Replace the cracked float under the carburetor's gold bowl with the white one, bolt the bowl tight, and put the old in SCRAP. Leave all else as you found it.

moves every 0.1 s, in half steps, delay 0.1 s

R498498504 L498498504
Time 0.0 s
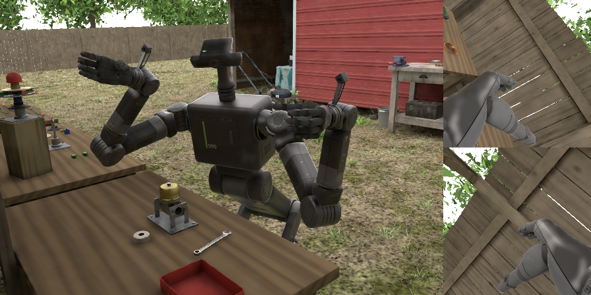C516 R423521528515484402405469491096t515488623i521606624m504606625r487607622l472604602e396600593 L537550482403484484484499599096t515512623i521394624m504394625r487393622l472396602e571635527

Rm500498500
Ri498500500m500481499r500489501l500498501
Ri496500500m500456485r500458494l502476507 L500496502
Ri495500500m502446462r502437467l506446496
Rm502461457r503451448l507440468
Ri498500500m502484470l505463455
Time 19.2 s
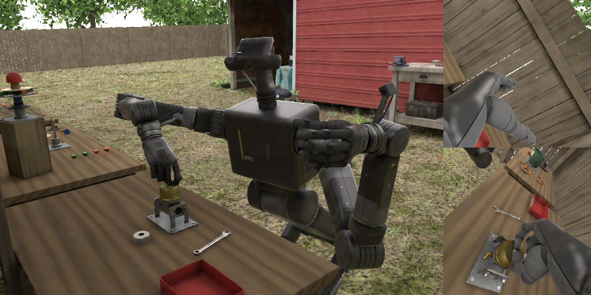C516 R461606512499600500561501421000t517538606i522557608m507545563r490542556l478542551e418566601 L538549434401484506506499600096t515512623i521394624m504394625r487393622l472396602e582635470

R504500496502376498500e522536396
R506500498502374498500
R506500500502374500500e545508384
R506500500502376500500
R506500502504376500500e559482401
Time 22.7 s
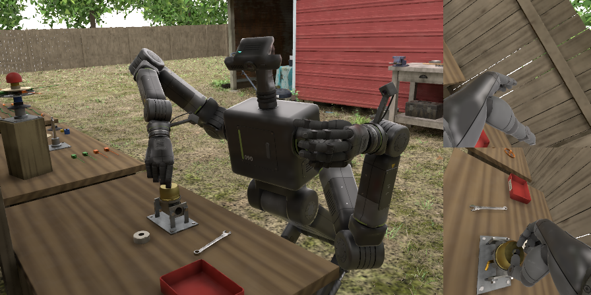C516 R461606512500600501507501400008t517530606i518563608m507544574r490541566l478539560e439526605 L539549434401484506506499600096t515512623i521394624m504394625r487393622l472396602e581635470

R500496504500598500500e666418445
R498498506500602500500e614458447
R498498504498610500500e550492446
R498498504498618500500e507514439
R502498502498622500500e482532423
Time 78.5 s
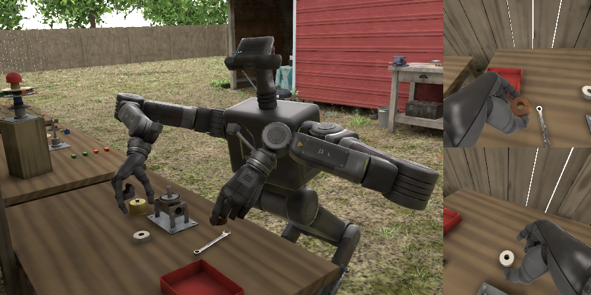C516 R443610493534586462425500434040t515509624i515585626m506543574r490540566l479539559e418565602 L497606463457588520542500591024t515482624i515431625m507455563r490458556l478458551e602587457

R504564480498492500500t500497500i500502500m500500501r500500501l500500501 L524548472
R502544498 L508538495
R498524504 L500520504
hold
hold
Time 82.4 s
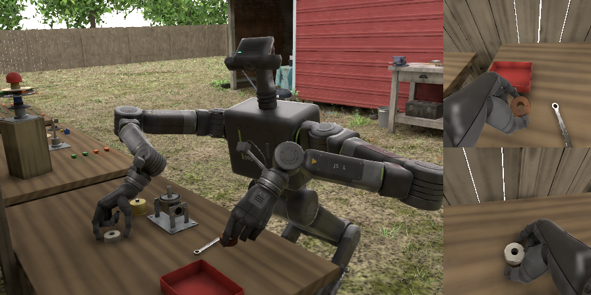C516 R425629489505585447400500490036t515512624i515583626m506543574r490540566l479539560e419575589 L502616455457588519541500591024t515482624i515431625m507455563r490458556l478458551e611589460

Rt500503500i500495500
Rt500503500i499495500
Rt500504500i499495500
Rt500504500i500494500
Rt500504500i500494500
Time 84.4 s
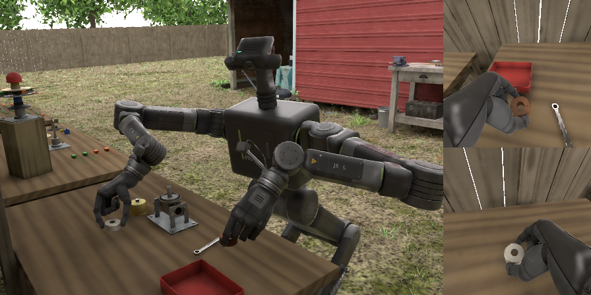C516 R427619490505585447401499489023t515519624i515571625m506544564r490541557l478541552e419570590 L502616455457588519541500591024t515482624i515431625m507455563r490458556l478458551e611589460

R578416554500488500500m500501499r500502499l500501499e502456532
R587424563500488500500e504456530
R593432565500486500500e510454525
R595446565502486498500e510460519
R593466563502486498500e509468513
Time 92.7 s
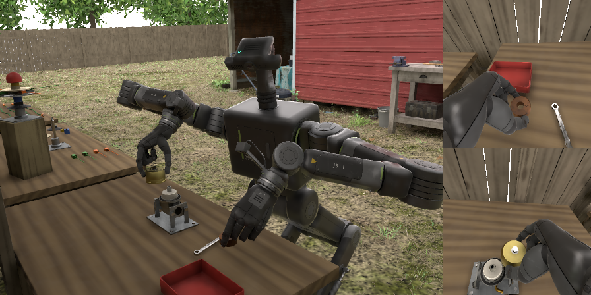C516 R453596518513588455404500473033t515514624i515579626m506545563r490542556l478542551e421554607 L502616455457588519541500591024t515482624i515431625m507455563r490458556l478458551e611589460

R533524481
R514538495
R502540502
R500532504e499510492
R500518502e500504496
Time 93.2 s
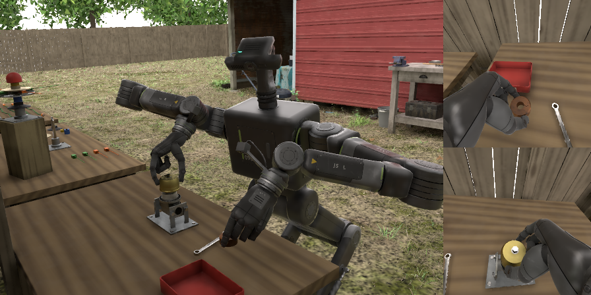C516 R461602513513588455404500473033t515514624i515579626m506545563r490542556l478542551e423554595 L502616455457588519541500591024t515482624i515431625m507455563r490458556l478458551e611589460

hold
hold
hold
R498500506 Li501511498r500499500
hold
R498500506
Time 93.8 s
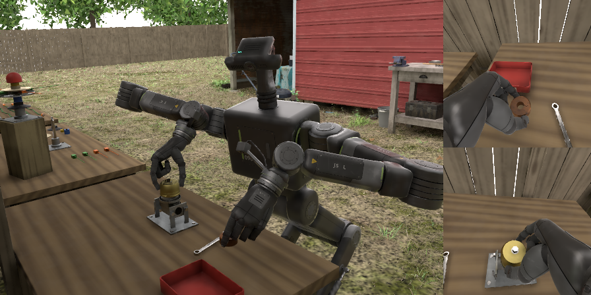C516 R461604512513588455404500473033t515514624i515579626m506545563r490542556l478542551e422554594 L502616455457588519541500591024t515482624i515431625m507455563r490458556l478458551e611589460

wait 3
R500498502
R500500502
R500504502
R500506502
hold
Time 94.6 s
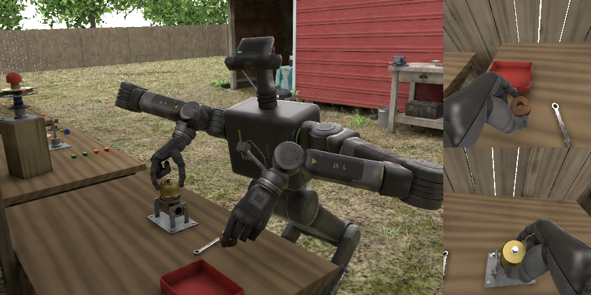C516 R461605513513588455404500473033t515514624i515579626m506545563r490542556l478542551e422555595 L502616455457588519541500591024t515481624i515430625m507455563r490457556l478458551e611589460

R500500502
hold
hold
R498500502
R498504504
R498506504
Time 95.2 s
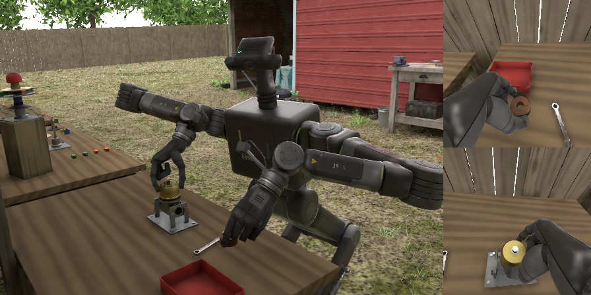C516 R461606513513588455404500473033t515514624i515579626m506545563r490542556l478542551e422555594 L502616455457588519541500591024t515481624i515430625m507455563r490457556l478458551e611589460

R498506504
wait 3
Rt501515498i501487498r500501500
Rt501506501i500497501m500499502
Rt501494502i500510502m500499505r500499502l500499501
Rt500479500i500523499m500499508r500498506l501499503
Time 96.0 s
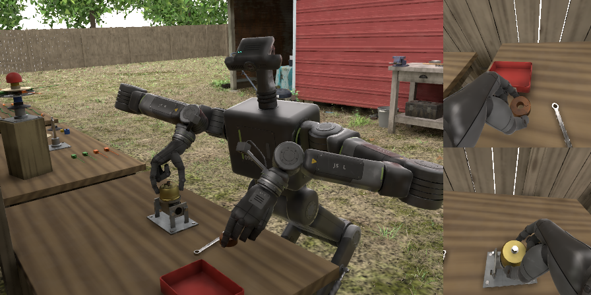C516 R461607513513588455404500473034t515513625i515580626m506545564r490543556l478542551e422556594 L502616455457588519541500591024t515481624i515430625m507455563r490457556l478458551e611589460

Rt500476498m500499509r500498505l501498506
Rt500482497i500515497m500500506r500499506l501498507
Rm500500503r500500504
Rr500501503
Rr500500502l500500501
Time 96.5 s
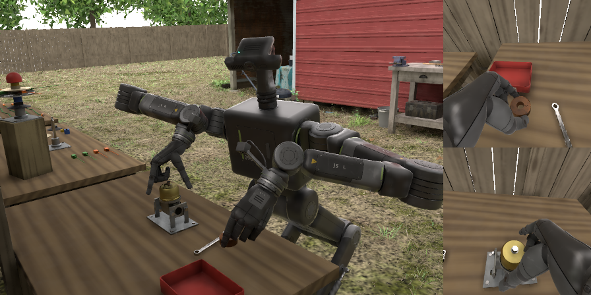C516 R461607513513588455404500473070t515488623i515604624m506544574r490540564l479539559e422556594 L502616455457588519541500591024t515481624i515430625m507455563r490457556l478458551e611589460

R500490502
R500472502
R500460502500490500500t500505501i500495501
R498458502502472502500t500511501i500489501
R496470500506446504500t500512501i500488501e485512563
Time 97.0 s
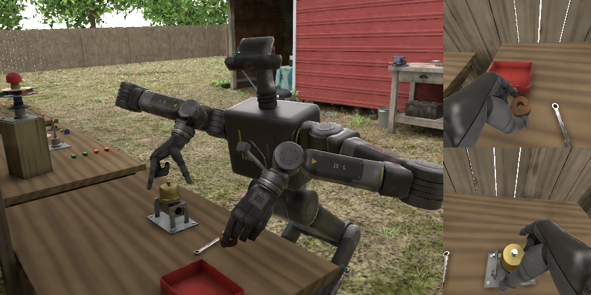C516 R461603513514588456405500470065t515491624i515600626m506544574r490540566l479539559e422555596 L502616455457588519541500591024t515481624i515430625m507455563r490457556l478458551e611589460

R494484498508420505500t500511499i500492498e480522584
R496494498511402507500t500510493i500491490e482530580
R498496496509398509500t500512485i501489483
R500496496507398513500t500511484i501490484
R502498494505400516500t500509489i501491492 Lt499488498i502512498
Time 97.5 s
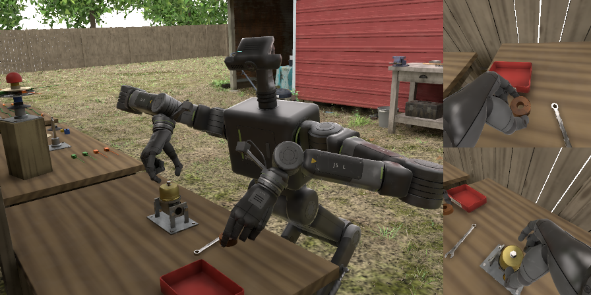C516 R461600513532592480445501416034t516512614i516579612m506544574r490540566l479539559e418560611 L502616455457588519541500591024t515481624i515430625m507455563r490457556l478458551e611589460

R502496496503400518500t501511495i501490498e490540479
R504496496502400520500t501510499i501488500e488568451
R506498500498392522500t502510500i501495500e491578435
R506500500494384523500t501507500i501495500
R506500502488376523500t500503500i500499500
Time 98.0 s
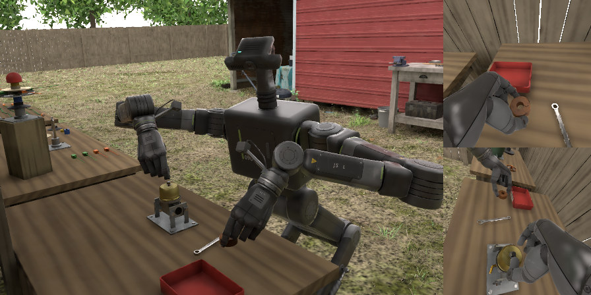C516 R461600512525597504516500401014t517526607i517566608m506544574r490540566l479539559e416572604 L502616455457588519541500591024t514481624i515430626m507455563r490457556l478458551e611589460

R508498501484374521500t499495499i500495499r500500499
R508496501483372515500t500495500i500499500r500500501
R506498504483372511500t500502500r500500501e527502412
R502498504484372505500t500503499i500498499r500500499
R500498504486372501500t500501500i500501500r500500499e541490411 Lt502488498
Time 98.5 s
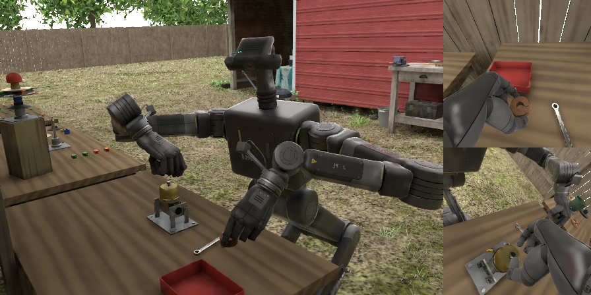C516 R462600512502600505596500472011t517527607i518564608m506544574r490540566l479539559e420579585 L502616455457588519541500591024t514481624i515430626m507455563r490457556l478458551e611589460

R502498502490380499500t501500500i500499500e546484414
R502498502494394500500t500503499i500498499m500500499e545474428
R502500502498404502500t500501500i499500500m500500501r500500501e544438446
R502498502500406502500t500501500i500501500m500500501e553390460
R500496502500408500500e566356469
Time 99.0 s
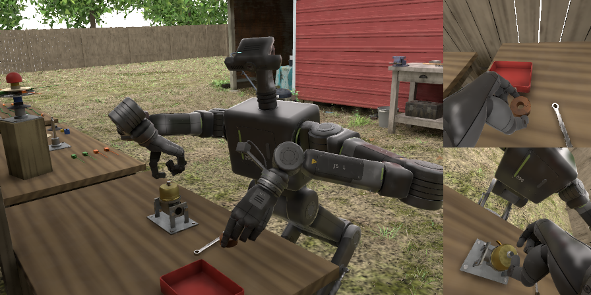C516 R462600512500600500581500558008t517530606i518563607m506543574r490540566l479539559e429574567 L502616455457588519541500591024t515481624i515430626m507455563r490457556l478458551e611589460

R500496504500406500500e586354473
R498498504498398500500e600370470
R498502502500394500500e594404475
R498510502500418500500
R498522504502448500500
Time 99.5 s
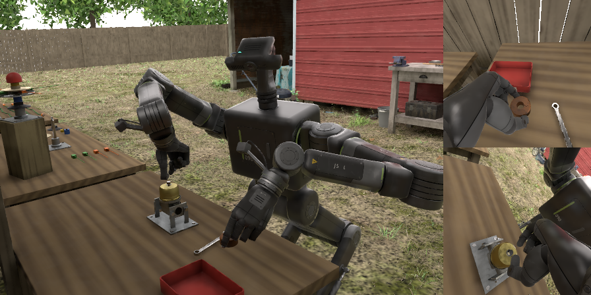C516 R462600512500600500523500597008t518530606i518563607m506543574r490540566l479539559e448543561 L502616455457588519541500591024t515481624i515430626m507455563r490457556l478458551e611589460

R496528504500468500500
R498526502500476500500
R502516502500484500500
hold
hold
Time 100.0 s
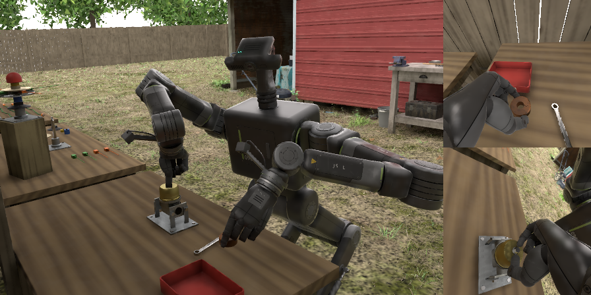C516 R462605512500600501491499600008t518530606i518563607m506543574r490540566l479539559e450543559 L502616455457588519541500591024t515481624i515430626m507455563r490457556l478458551e611589460

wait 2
Rt500505500i500495500
hold
Ri501495500
Rt500502500i500501500
Ri500501500
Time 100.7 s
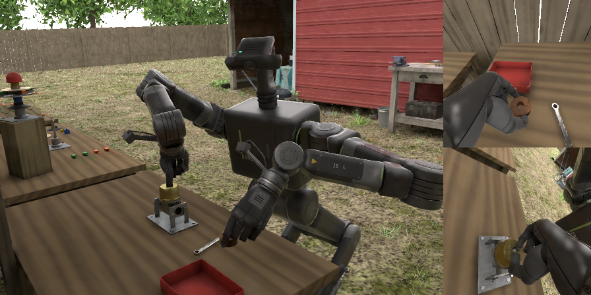C516 R462605512500600501491499600002t518534606i518560608m506543574r490540566l479539559e450543559 L502616455457588519541500591024t515481624i515430626m507455563r490457556l478458551e611589460

Rt500502500
Rt500502500
Rt500503500
hold
Rt500497500
Rt501503497i501494497m500500498r500500498l500500499
Rt501509494i502489494m500500497r500500497l501500497
Rt502514492i503486492m500500497r500500497
Rt501510495i502489494m500500497r500500497l501501497
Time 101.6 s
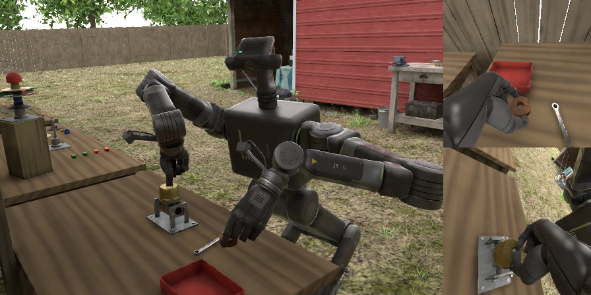C516 R462605512500600501491499600000t518538605i518559607m506544573r490540565l479539559e450543559 L502616455457588519541500591024t515481624i515430626m507455563r490457556l478458551e611589460

R498498502498528500500t500506497i501493496m500500497r500500497
R498498500498572500500t500504498i501494497m500500497r500500497l500500498
R498498500498608500500m500500497r500500497l500500498e457534513
R498498500500620498500t500505497i501493496m500500497l500500498e440540533
R498498500500624498500t501506497i502492496m500500497r500501497l500501498e426548550
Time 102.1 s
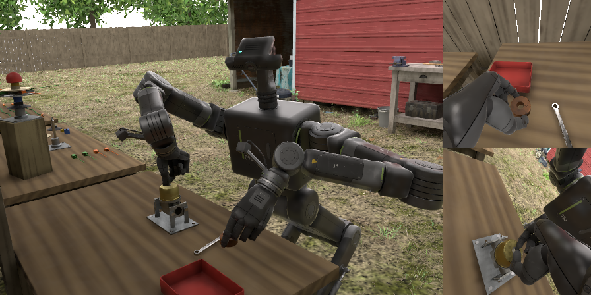C516 R462605511499600500529500596000t518538605i518559607m507544568r490540560l479539554e446546560 L502616455457588519541500591024t515481624i515430626m507455563r490457556l478458551e611589460

R498498500500624500500t500505498i501493497m500500497l500501498e423546564
R498500502500624500500t501507497i502492496e422544580
R498500502500624500500t501508496i502490495m500501498r499501499l500501499e423552590 Le500504500
R498500502500624498500t501507496i502492495e432546602 Lt502488498i501512497
R498500504500624500500t501509495i501491494m500501499r500501499l500501499
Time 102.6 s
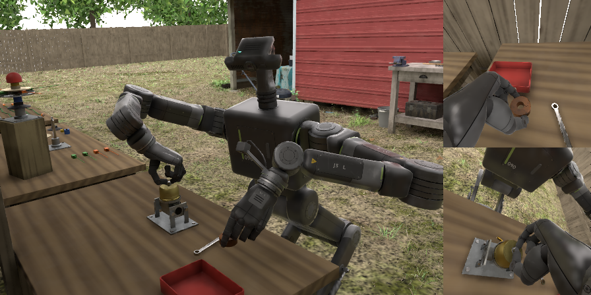C516 R462605511499600500596501527000t518538605i519558608m507544564r490541557l478541551e428557576 L502616455457588519541500591024t515481624i515430626m507455563r490457556l478458551e611589460

R498498504500624500500t501511494i501490494r500501499e472476606
R500498506500624500500t501512493i501489493r500502499
R500498504498620500500t501513492i502487492e509434588
R502498504498614500500
R502498504500608500500e552392548
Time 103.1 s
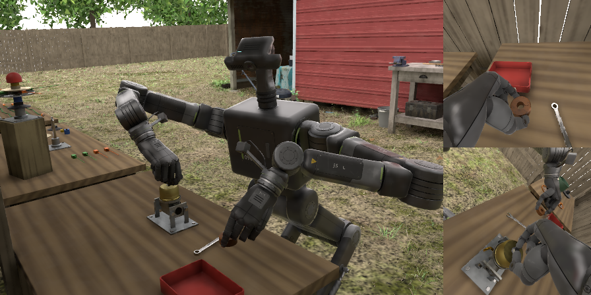C516 R460605511500600500574500433000t518537605i519558607m507545563r490543556l478542551e422552600 L502616456457588519541500591024t516482624i514431625m507455563r490457556l478458551e611589460

R504500504500600500500t502514492
R504500504500594502500e610358500
R504500504500590502500 Lt499488498i502512497
R504500502502592502500e683356454
R502500504502592502500t505515491i497490493e692384441
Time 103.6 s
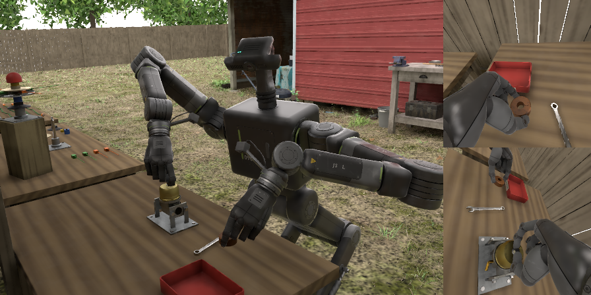C516 R461605512501600500502500400000t516537605i524556607m507545563r490543556l478542550e441525605 L502616456457588519541500591024t516482624i514431625m507455563r490457556l478458551e611589460

R502500504502594504500e656428442
R502500504500596504500e594470449
R500500502500600504500e542496449
R500500502500610502500e511514435
R502500502502620502500t507514492i498488493e490530419
